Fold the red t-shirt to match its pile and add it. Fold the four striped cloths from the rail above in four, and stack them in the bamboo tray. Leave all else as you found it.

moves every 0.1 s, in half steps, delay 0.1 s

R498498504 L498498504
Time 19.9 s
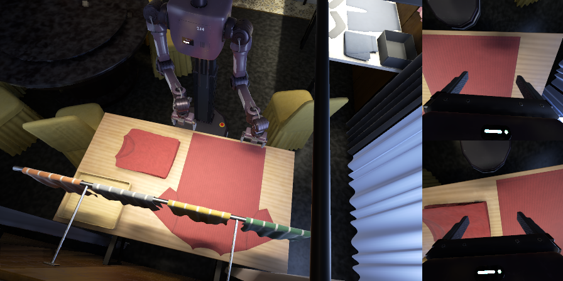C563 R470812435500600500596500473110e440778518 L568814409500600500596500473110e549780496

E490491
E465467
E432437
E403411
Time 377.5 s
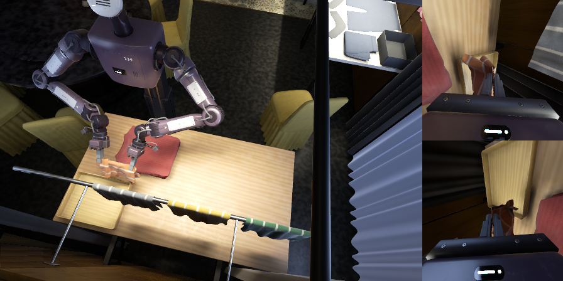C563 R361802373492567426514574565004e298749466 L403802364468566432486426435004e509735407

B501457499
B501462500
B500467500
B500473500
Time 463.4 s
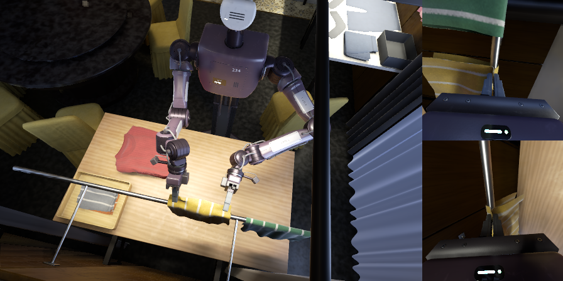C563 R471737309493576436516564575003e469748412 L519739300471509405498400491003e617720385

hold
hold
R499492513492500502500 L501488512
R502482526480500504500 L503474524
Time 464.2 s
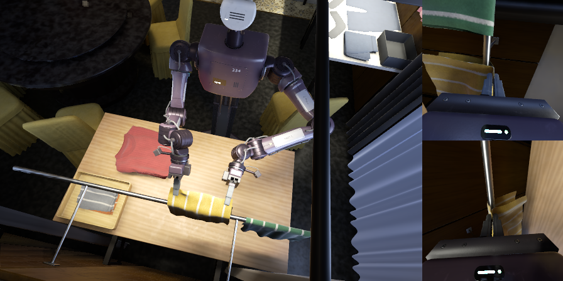C563 R472732315490564423513577562003e463756418 L520733305471510405498401490003e621719387

R504458530477500505500 L506456529
R504456530477500505500 L507456531
R505456532475500505500 L507456531
R505454534475500505500 L505456534
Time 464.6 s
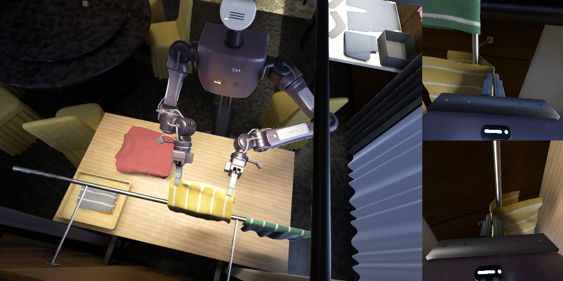C563 R473723322488547413510588546003e451758424 L522723312471510405498401490003e625718389

R503454534475500505500 L503456534
R503454534475498505500 L505456532
R504458540478498505500 L508458537
R508462549480500502500 L508462549
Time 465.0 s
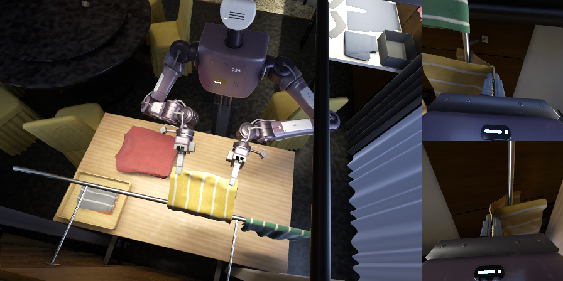C563 R475713329487528405505596528003e432752430 L523714319471510405498400490003e627719391

R512464557480500502500 L510464557
R513464559480500504500 L511464559
R509484553486500503500 L511484553502498500500
R505512544496500501500 L509512543504498499500
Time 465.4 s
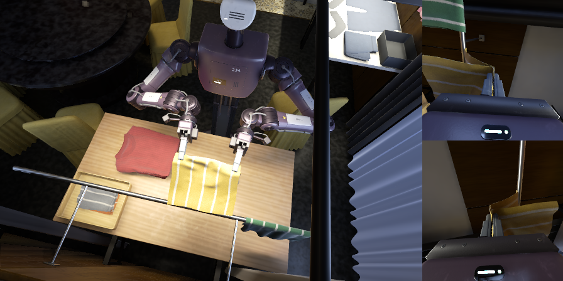C563 R477706340486513402503599513003e417740435 L525706330470510405498400490003e625729393

R506528540504500499500 L508528539506500499500
R510534539506500499500 L510530539
R509542533506500501500 L507542533506500499500
R505552522508500500500 L507554521510500498500
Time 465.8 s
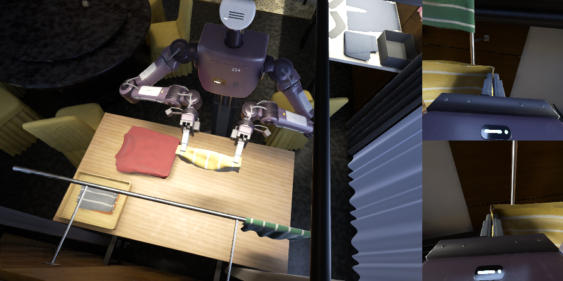C563 R479711349486514402503599513003e412736440 L527711339471513405498401487003e625737397

R503562514512500497500 L501564516512500497500
R503568512512500497500 L501564512512500497500
R503568512512500497500 L503566512512500497500
R501566512512500497500 L503566512512500497500
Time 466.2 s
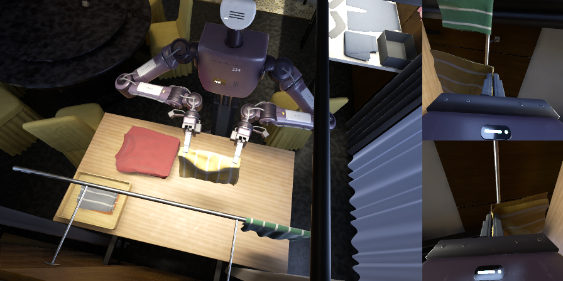C563 R480724353486521403504598521003e407729443 L528724343471521407496402479003e631730398

R503570512514500497500 L503568512514500497500
R502572508514500497500 L502574508514500497500
R501576506516500497500 L499576506514500497500
R501576504516500497500 L501576504514500497500e490464484
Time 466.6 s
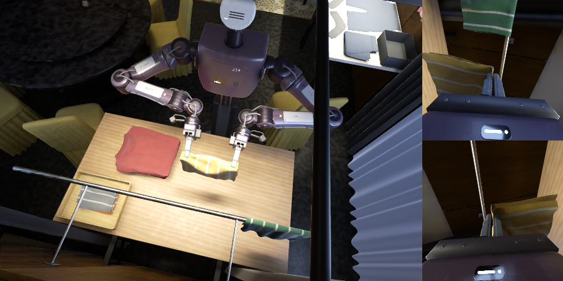C563 R480740355487531406506595530003e405722443 L528740344472531409494405470003e633719396

R501578506516498497500 L501582506516502497500e487472486
R501574504514498497500e503474483 L501576504516502497500e486484484
R501576506514500497500 L503578505515500495500
R501574506514500497500 L504578507516500497500
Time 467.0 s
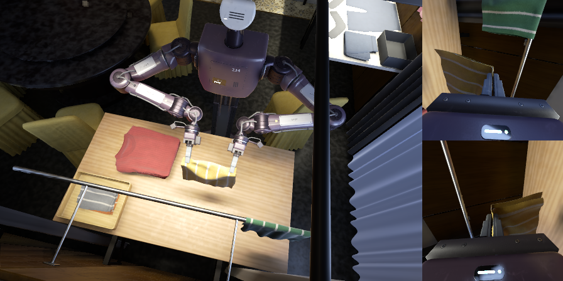C563 R480757355488541410509591541003e406719440 L528757344472541413492409460003e630712392

R501576506514500497500 L503576505514500497500
R499574506514500497500 L501574506514500497500
R501556506512500497500 L501554506510500498500
R499524504 L501524506
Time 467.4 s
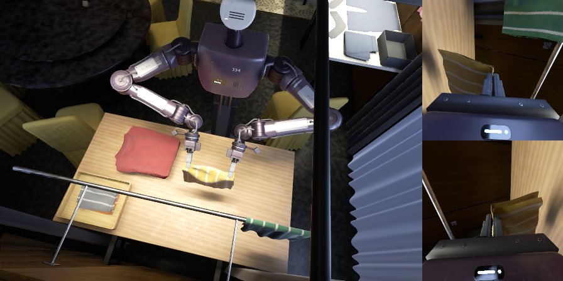C563 R480774355489551415511586550003e407718436 L529774345474551418490414450003e627713390

hold
hold
hold
hold
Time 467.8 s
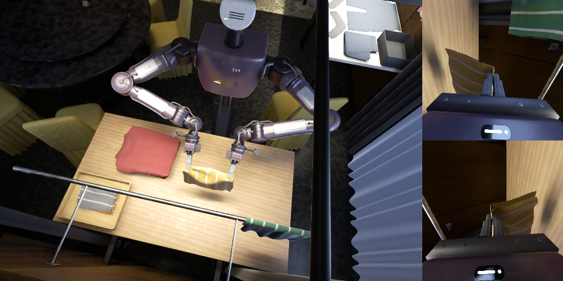C563 R480777356489553416511585552003e408720437 L529777345474552419489415448003e626713389

R500500502
R502500500 L502500500
R502500500
hold
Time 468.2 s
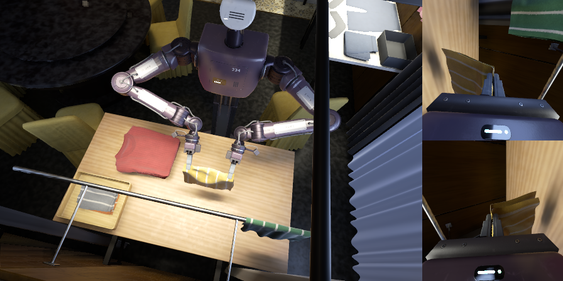C563 R480777355489553416511585552003e408720436 L529777345474552419489415448003e626713389

hold
hold
hold
hold
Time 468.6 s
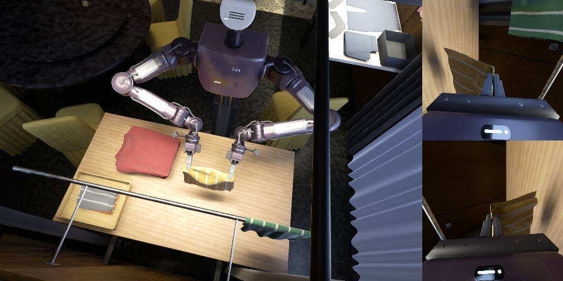C563 R480777355489553416511585552003e408720436 L529777345474552419489415448003e626713389

hold
hold
hold
hold
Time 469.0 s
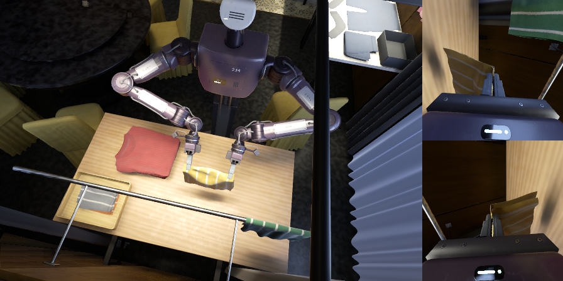C563 R480777355489553416511585552003e408720436 L529777345474552419489415448003e626713389

R500526498502500500500 L502526498502500500500
R498554492504500499500 L499554494504500499500
R498564490504500499500 L498564490504500499500
R496564491504500499500 L498564490506502499500e470506482
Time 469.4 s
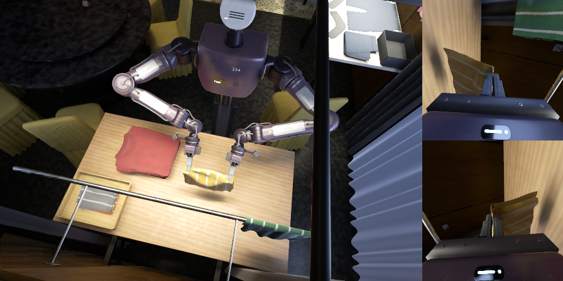C563 R480783354489554417511584553003e409719433 L529783344474554420489416447003e624713387

R496564493504500499500 L500564492
R499562494504498499500 L499562494504500499500
R499562496504498499500 L499562494504500499500
R499560496504500499500 L499560494504500499500
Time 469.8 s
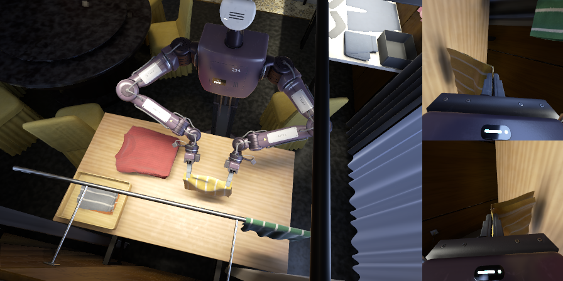C563 R479798351490557418512582556003e414720427 L528798341474557422488418444003e617715383

R500556502504500499500e521520483 L500556502506500499500
R500552510504500499500e517516486 L502552510506500499500
R501548514504500499500e516520490 L503548516504500499500
R504546518506500499500e513522495 L504546518504500499500
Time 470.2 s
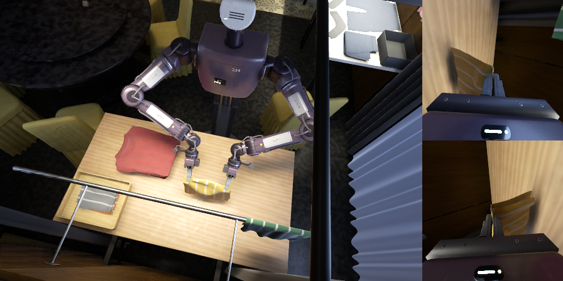C563 R479811351490559420512580558003e418724424 L528811341475560424488420441003e612721382

R505534525506500499500 L505534525504500499500e500528508
R508524535504500499500 L508524535504500499500e509528512
R509518543504500499500 L511518541504500499500e508522510
R509518543504500499500 L511518543504500499500e511522512
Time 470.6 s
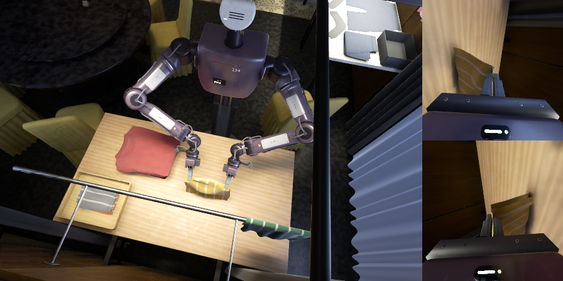C563 R480819356491563423513578561003e420727423 L529819346475562426487422439003e611726383

R506518540504500499500 L509518541504500499500e512526516
R508518539504500499500 L506518540504500499500e512524516
R508518539504500499500 L508518539504500499500e510526516
R509520541504500499500 L509520541504500499500e510528518
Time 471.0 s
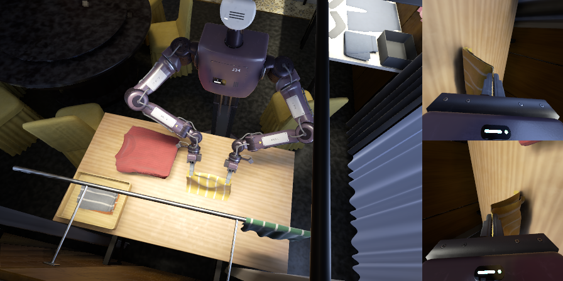C563 R482823365491565425514576564003e421728422 L531823355476565428487424436003e613731386

R508528545504500499500 L510528545504500499500e507534521
R510538549504500499500e516526499 L510536547e501542524
R510542549504500499500e514540507 L510542549502500500500e500548527
R508542549e512546516 L509542551504500499500e503548532
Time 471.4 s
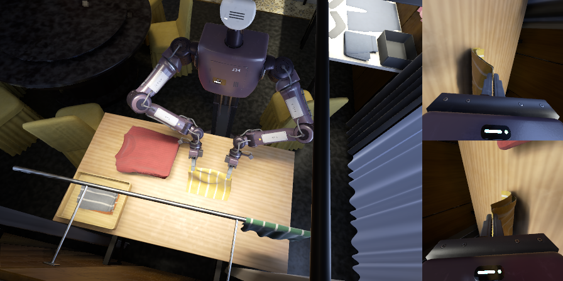C563 R484830375492568427514573566003e424732421 L533830364476567430486426434003e614739391

R509542551502500500500e512548520 L509540551e502546536
R510540549502500500500e513548524 L510540549502500500500e502546538
R510542549502500500500e512548526 L510542549502500500500e500542537
R511542551504500499500e513548532 L509542551502500500500e494534530
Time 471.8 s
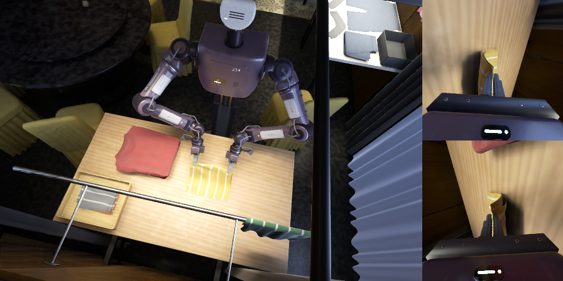C563 R486840385492569428514572568003e428742425 L535840375477569432486428432003e614749398

R511542551e512548536 L509542551502500500500e495534534
R510542549502500500500e511548541 L508542549504500499500e497532535
R510540549502500500500e510546545 L510542549
R510540549502500500500e510544549 L510542549502500500500
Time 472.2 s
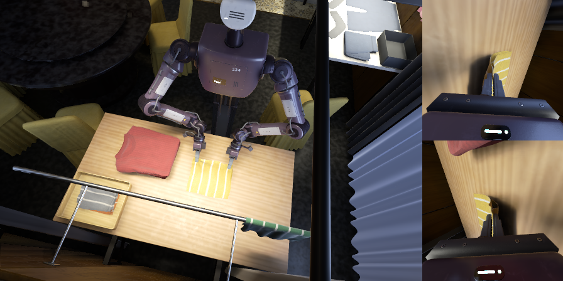C563 R489849396492571430515570570003e431753433 L537849386477571434485430430003e613757406

R510542549504500499500e511542553 L510540549504500499500e495528536
R508540547e509536553 L510538547504500499500e501526541
R506526536502500500500e506524540 L508526535
R505512522e501512524 L503514522502500500500
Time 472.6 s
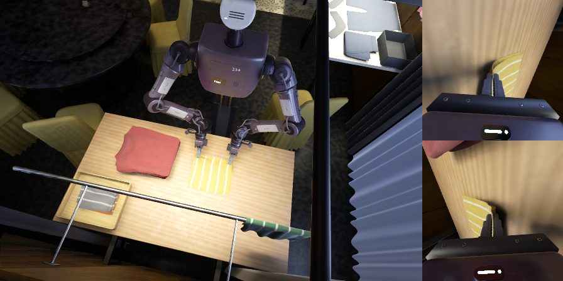C563 R491859406492573432515568571003e434763444 L540859396477573435485432429003e612763413

R503508514502500500500e498506519 L503510514504500499500
R501508512e497506515 L503506512
R502504508502500500500e498504509 L504502507
hold
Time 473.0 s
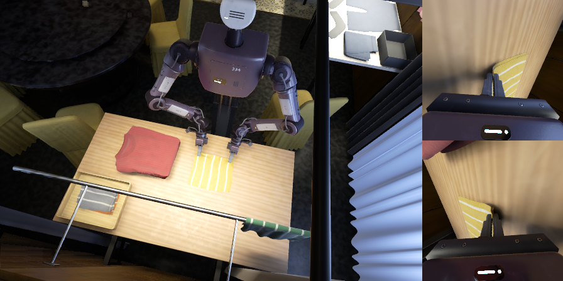C563 R492861410493574433515567572003e434765449 L540861400477574436485433427003e611765415

hold
L500500502
R500498502500500500506 L500500502500500500506
R500496502 L498496502
R500494502500500500515e496500511 L500494502500500500515
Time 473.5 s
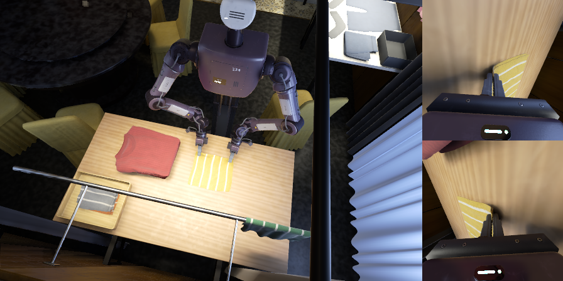C563 R492861410493574433515567573003e434765449 L541862400477574436485433427003e611765415

R501494504e495502515 L501494504
R501494506500500500519e497502513 L501492506500500500519
R501492506 L501492506
R502494508 L502494508
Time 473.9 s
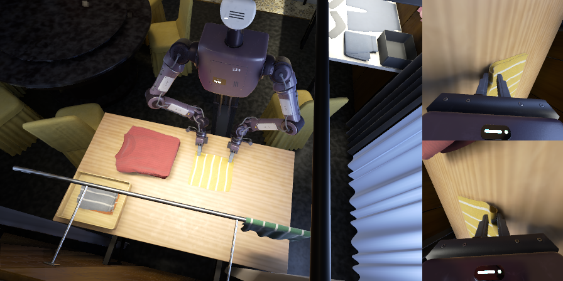C563 R492860411493574434515567573022e433765452 L541860401477574437485433427022e612764415

R502496520 L504496520502500500500
R505494534504500499506e497504517 L505494532504500499506
R508490539506500499500e494502520 L508490539506500499500e514502516
R508484539508500498508 L509484541508500498508e523500522
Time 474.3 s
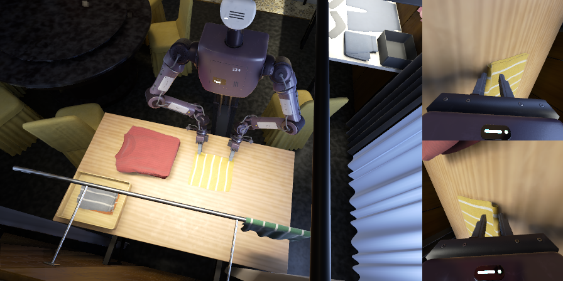C563 R493859415493575435515565574028e433766454 L541859404478575438485434426028e612765416

R508472535510500498500 L508470535510500498500
R506456527512500497510 L505456525512500497510
R503444514514500497500e467478507 L503444514514500497500
R501440504512500497500 L499442504512500497500
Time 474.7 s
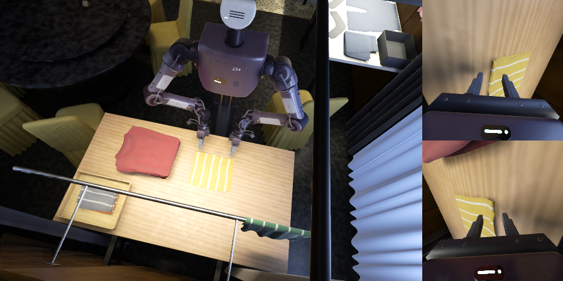C563 R494853422494580441517559579046e429764455 L543853412479580444484441421046e618763418

R500462500506500499500 L498462500506500499500
R500488500
hold
hold
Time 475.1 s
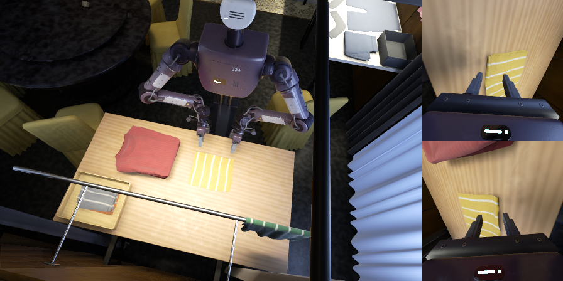C563 R494844422495584445517554582046e425761456 L543844412480584449483446418046e622759416

hold
R501502487505490505503 L497500503506490507503
R504502471508482510504 L494502501511482514504
R503502465509478512500 L492504500514478517500
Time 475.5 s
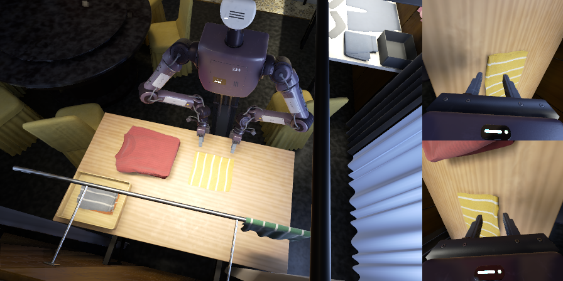C563 R495845421496584447514554583046e424760456 L543845413480584449487447417046e622759416

R503502467509478512506 L492502502514478517505
R503502467511478512500 L490502502512480516500
R503502467510478510500 L490502502512480516500
R502502469508478510500 L490502502513478514500
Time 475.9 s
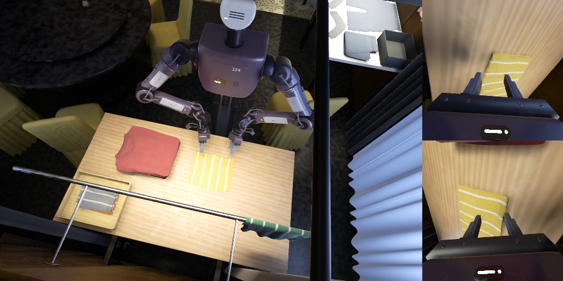C563 R495846413496588452494548588052e421758455 L541846412477586455507455411052e626757419

R504502469508476510503 L490502502513478514503
R505502466510476510500 L490504500513478514500
R504504469510478510500 L490504500515478513500
R504504471510476508500 L490504500515478511500
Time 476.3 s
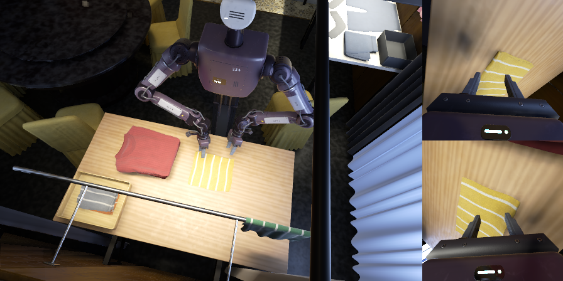C563 R496846405496591458475540588055e422759458 L538846412475588459527466410055e628757422

R506504470510476508504 L488504501512478510504
R506504470508476509500 L487504499512478510500
R508504470508476509500 L487504499512478510500
R508504470510478508500 L487504499512478508500e495506505
